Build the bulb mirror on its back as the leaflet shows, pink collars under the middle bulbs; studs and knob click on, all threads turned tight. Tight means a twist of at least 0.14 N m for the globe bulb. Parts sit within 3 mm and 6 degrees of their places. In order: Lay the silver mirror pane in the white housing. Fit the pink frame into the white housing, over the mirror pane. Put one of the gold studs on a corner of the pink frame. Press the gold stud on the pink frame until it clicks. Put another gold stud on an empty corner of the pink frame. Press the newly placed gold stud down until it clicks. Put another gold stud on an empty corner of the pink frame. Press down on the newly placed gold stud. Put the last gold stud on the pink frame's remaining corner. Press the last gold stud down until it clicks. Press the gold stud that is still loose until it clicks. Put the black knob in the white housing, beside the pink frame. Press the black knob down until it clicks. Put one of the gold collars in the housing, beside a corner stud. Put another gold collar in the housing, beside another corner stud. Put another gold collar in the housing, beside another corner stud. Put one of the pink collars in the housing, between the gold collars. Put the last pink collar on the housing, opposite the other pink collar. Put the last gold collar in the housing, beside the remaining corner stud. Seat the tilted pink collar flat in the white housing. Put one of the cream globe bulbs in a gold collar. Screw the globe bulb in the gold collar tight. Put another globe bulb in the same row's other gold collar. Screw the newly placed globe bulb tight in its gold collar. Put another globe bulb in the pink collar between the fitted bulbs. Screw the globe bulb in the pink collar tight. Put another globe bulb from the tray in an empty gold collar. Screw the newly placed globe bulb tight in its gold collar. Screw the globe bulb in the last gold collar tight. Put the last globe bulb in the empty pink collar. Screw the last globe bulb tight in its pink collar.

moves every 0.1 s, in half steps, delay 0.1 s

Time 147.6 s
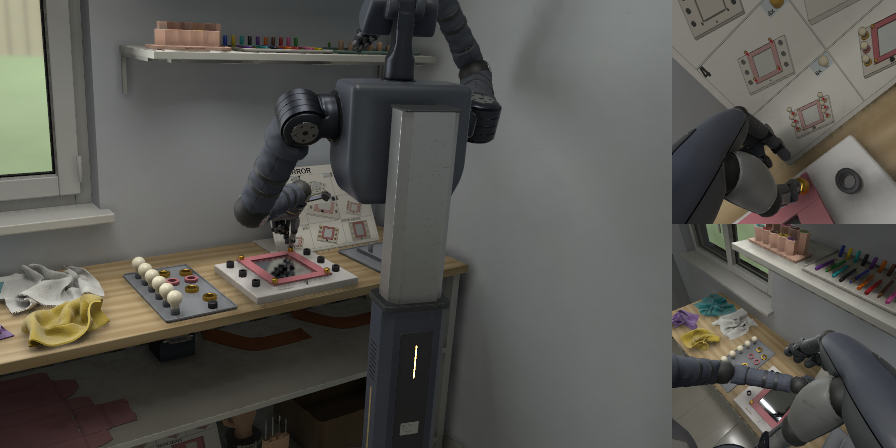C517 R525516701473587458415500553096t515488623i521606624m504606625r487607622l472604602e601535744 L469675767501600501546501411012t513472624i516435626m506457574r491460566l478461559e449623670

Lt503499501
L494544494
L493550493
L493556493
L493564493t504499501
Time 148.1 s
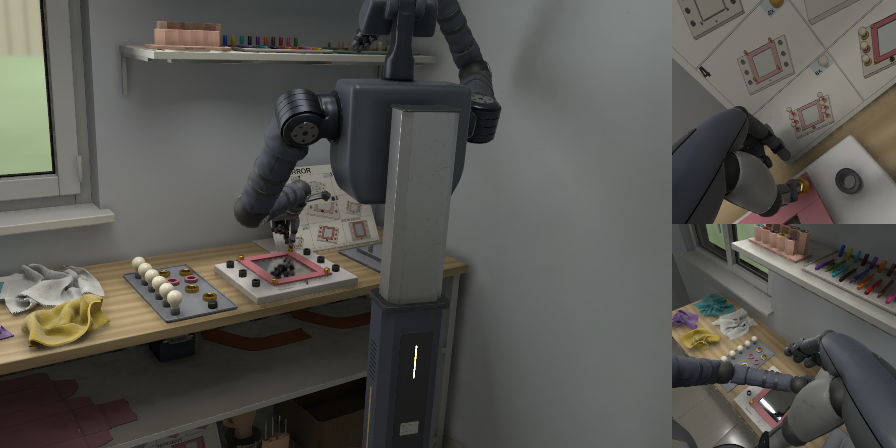C517 R525516701473587458415500553096t515488623i521606624m504606625r487607622l472604602e601535744 L469675767501600501546500411012t513472624i516435626m506457574r491460566l478461559e449623670

L491570492
Lt505498502
L492570490t506498502
hold
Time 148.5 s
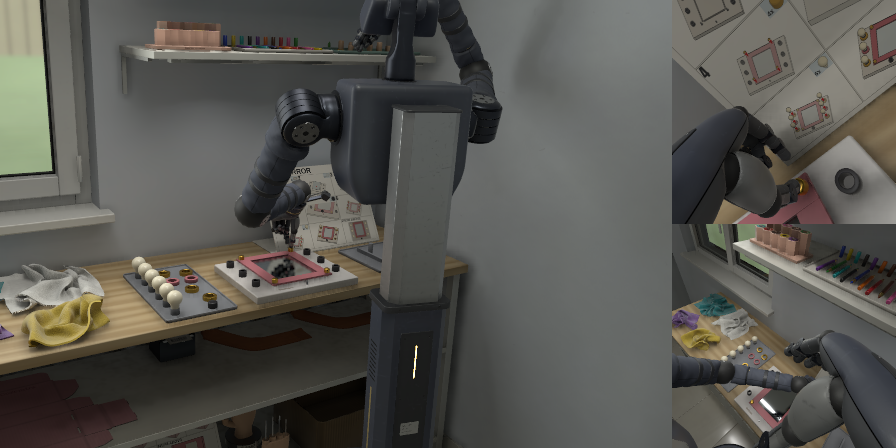C517 R526516700473587458415499553096t515488623i521606624m504606625r487607622l472604602e601535744 L470675767502600501545500411012t513472624i516435626m506457574r491460566l478461559e449623671

hold
R491504518 L496510510498500499500t507499501
hold
L497510512
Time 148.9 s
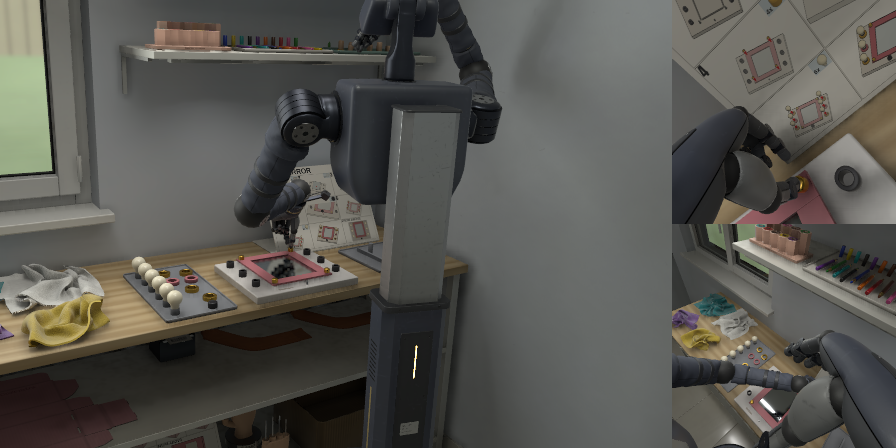C517 R525516701473587458415500553096t515488623i521606624m504606625r487607622l472604602e601535744 L469675767503600498545497411009t516470625i516435626m506457574r491460566l478461559e449623671

Lt499499500
Lt499497499
R500500500 L500508496t498498499
L498502496
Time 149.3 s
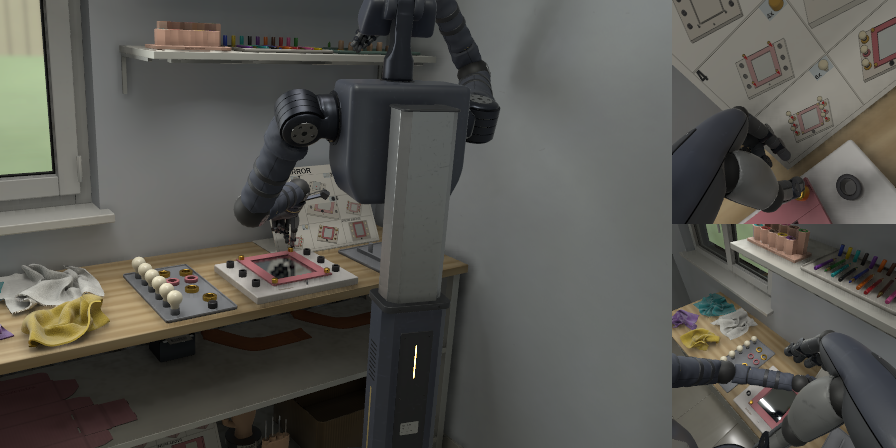C517 R525516702474587458415500553096t515488623i521606624m504606625r487607622l472604602e601535744 L469675768503600500545499411010t518471625i516435626m506457574r491460566l478461559e449623671

L496492491t497501500
L496484488
L499482490
L501490494t500501500
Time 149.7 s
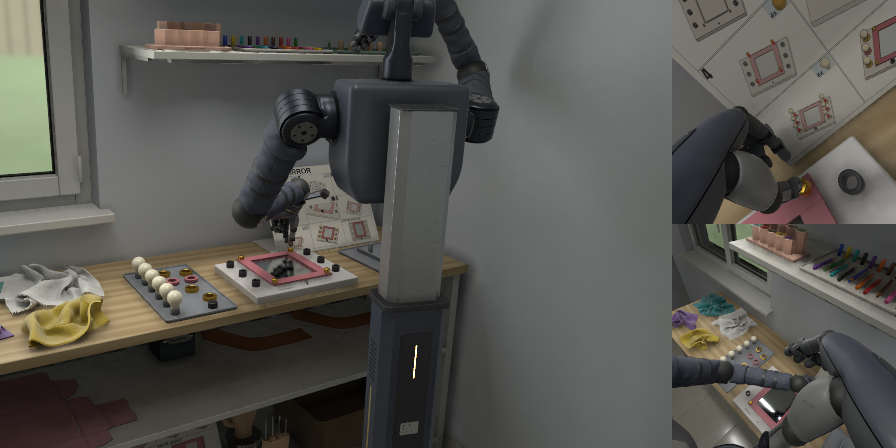C517 R524516703474587458415500553096t515488623i521606624m504606625r487607622l472604602e601535744 L469674767502600500545499411010t515471624i516435626m506457574r491460566l478461559e448623669

hold
hold
hold
L510488487500502500500
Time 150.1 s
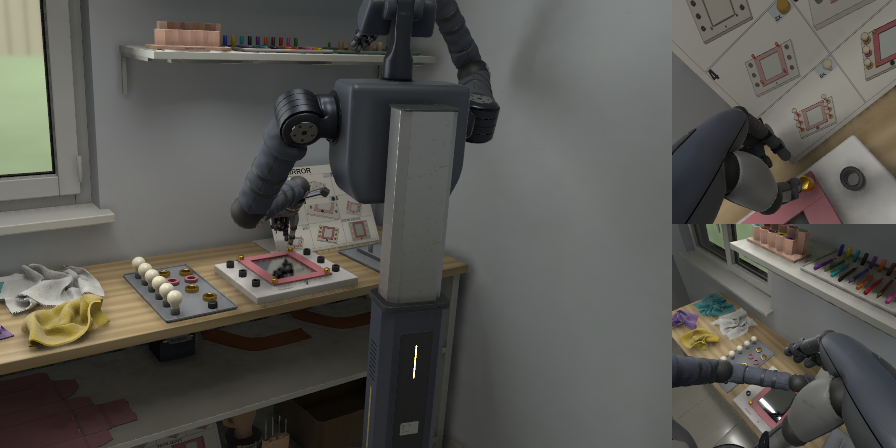C517 R525516703474587458415500553096t515488623i521606624m504606625r487607622l472604602e601535744 L469672766502600500545499411011t515472624i516435626m506457574r491460566l478461559e448623669

L521478470500504500500
L536484445499508502500
L552496424501510503500e490516452
L562502414500512500500
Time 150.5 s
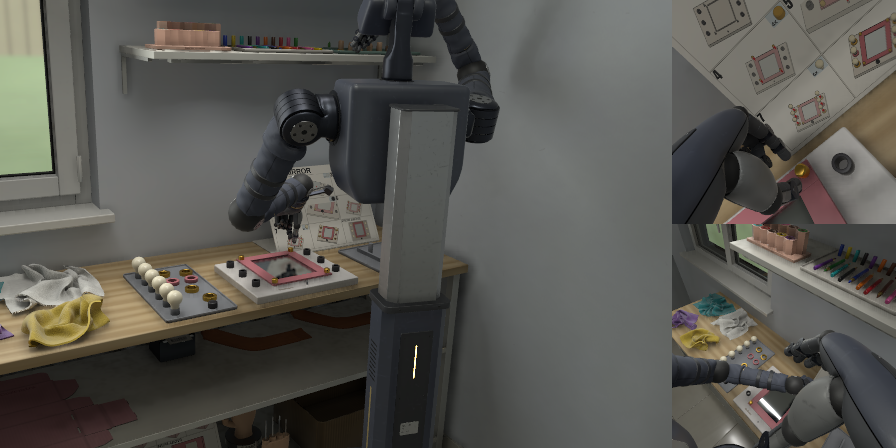C517 R525516703474587458415500553096t515488623i521606624m504606625r487607622l472604602e601535744 L472669762502600500543499410011t515472624i516435626m506457574r491460566l478461559e446625665

L562502411500512500500
L563500412499512502500
L563500412499514502500
L562504414499514502500e502512454
